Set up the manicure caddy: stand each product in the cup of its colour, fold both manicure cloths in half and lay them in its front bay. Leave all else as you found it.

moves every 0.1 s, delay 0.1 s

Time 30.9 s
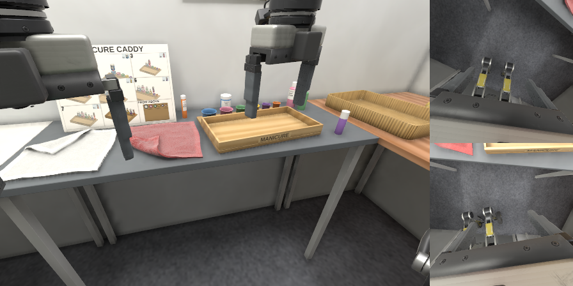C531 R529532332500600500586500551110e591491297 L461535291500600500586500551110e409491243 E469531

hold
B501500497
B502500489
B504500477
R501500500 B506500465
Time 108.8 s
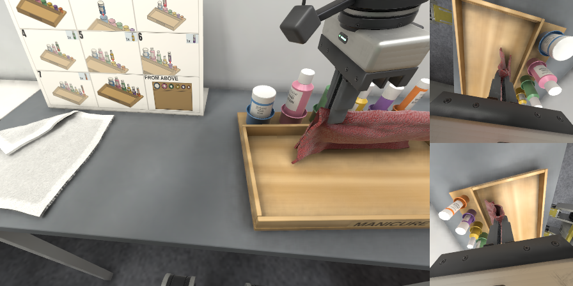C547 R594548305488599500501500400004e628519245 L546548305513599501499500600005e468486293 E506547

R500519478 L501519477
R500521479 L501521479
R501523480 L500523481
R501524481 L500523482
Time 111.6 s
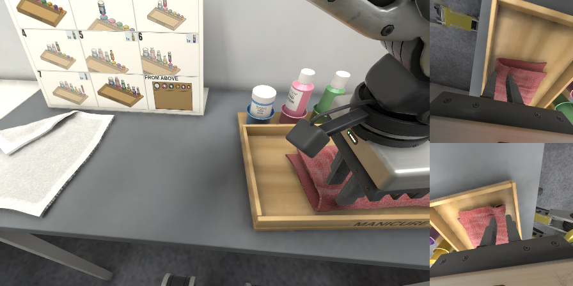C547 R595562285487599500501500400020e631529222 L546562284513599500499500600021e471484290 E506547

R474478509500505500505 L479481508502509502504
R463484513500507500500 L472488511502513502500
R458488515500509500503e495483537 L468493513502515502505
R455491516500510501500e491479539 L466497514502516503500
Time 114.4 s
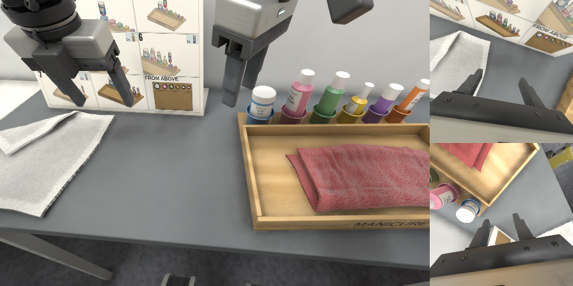C547 R510542314489599507443500418049e584496287 L451552323500598518600500499078e388506278 E506547

hold
B500500504
B500500514
B500500529
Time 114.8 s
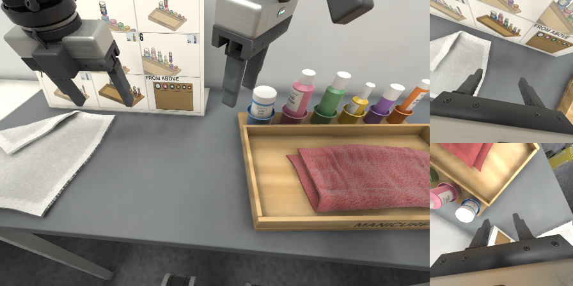C547 R510542314489599507443500418049e584496286 L451552323500598518600501499078e389506279 E506547

R499500500 L499500500 B500500544
B500500556
R499500500 L499500500 B500500564
B500500570
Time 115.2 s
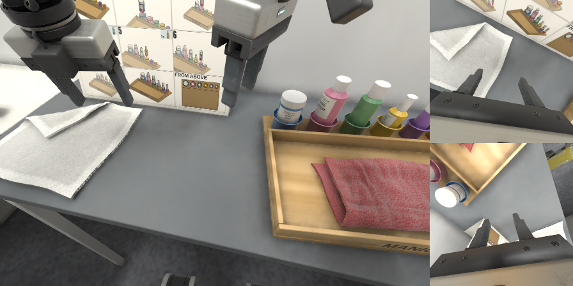C547 R510542314489599507443500418049e586496285 L451552323500598518600500499078e390506281 E506547

B500500572
B500500571
B500500565
B500500557
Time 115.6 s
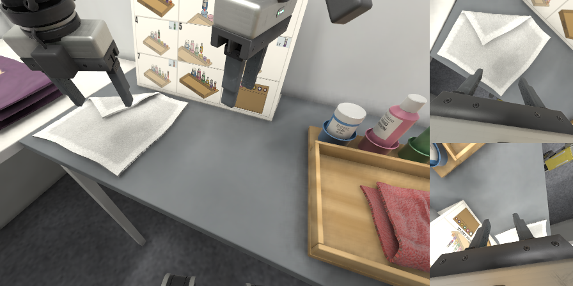C547 R510542314490599507443500418049e586496285 L451552323500598518600500499078e390506281 E506547

B500500545
B500500532
B500500516
R501500500 L501500501
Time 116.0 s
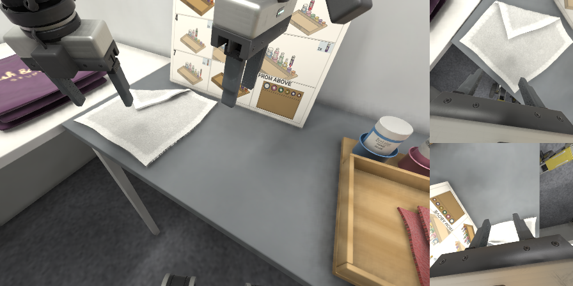C547 R510542314490599507443500418049e584496286 L451552323500598518600500499078e389506279 E506547

hold
hold
hold
L500501501
L501503507
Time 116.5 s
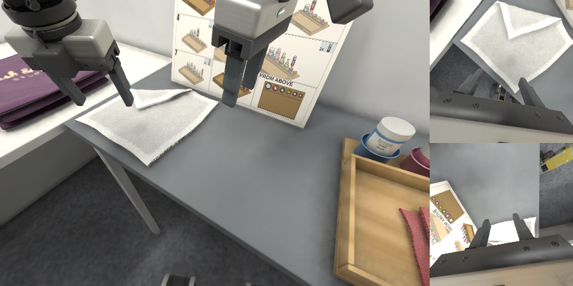C547 R510542314489599507443500418049e584496287 L451552323500598518600500499078e388506279 E506547

L501506514499500500500
L501511524498500500500
L502515533497500500500
L503518538497500500500
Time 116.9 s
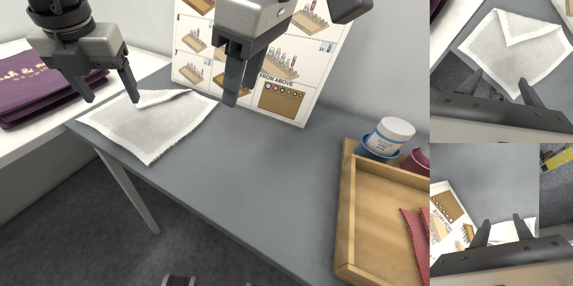C547 R510542314489599507443500418049e584497287 L452556331500599516600500499078e391507282 E506547

L503518539498500500500
L503519538498500500500e520503520
L503521534498499500500
L502522525
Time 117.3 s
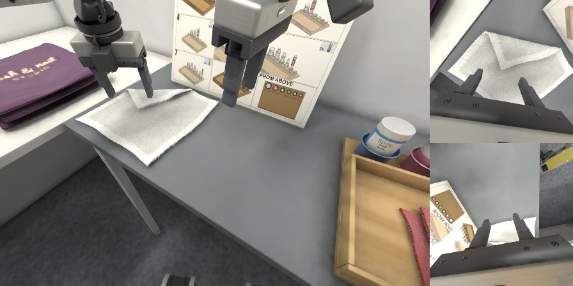C547 R510542314490599507443500418049e584496287 L453564347500599511600500499078e399508291 E506547

L501522516499500500500
L500518508
L500513502500500499494
L500507500
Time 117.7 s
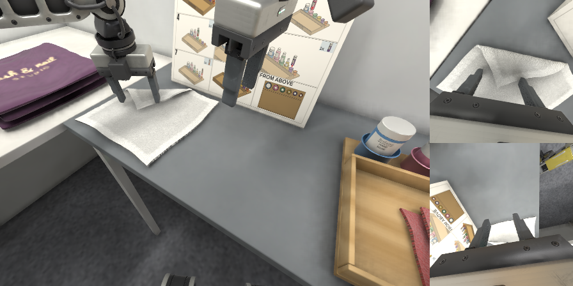C547 R510542314489599507443500418049e584496287 L454572353500600509600500499076e404512296 E506547

L500503500501500500494
L500501500
L500500500500500500494
hold
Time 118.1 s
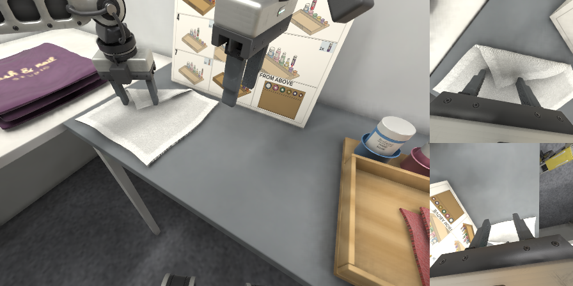C547 R510542314489599507443500418049e584496287 L454573353500599510600500499060e403513296 E506547

L500500500500500500494
hold
L499500500500500500494
hold
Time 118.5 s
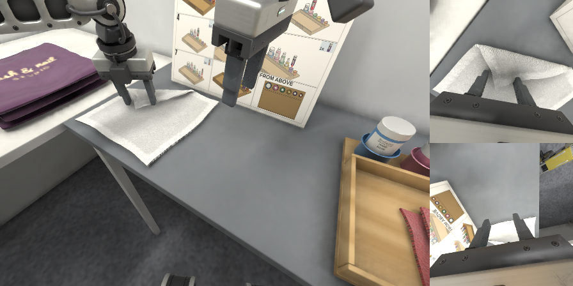C547 R510542314489599507443500418049e584496287 L454573353500599510600500499048e403513296 E506547

L500500500500500500494
hold
L500500500500500500494
hold
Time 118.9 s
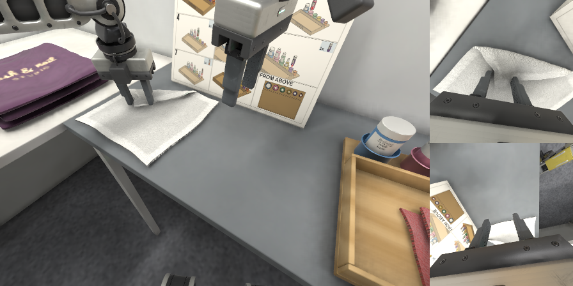C547 R510542314489599507443500418049e584496287 L454573353500599510600500499036e403513296 E506547

L500500500500500500494
hold
L500500500500500500494
hold
